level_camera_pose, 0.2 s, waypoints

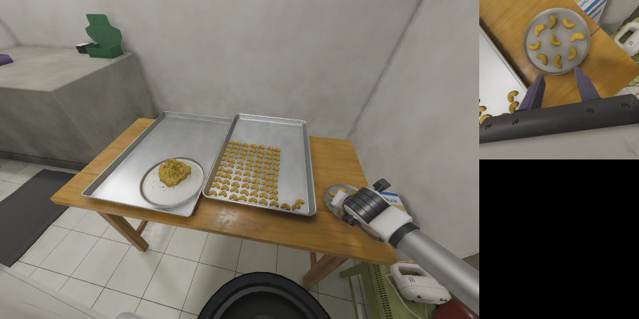R 350 517 299, 38 81 44, 76 0 -65, 50. Base. Camera 616, 0 70 71, 100 0 0
R588629325538581544576500435050 B500500500

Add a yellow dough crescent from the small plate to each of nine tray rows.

R588633325538581544576500435024
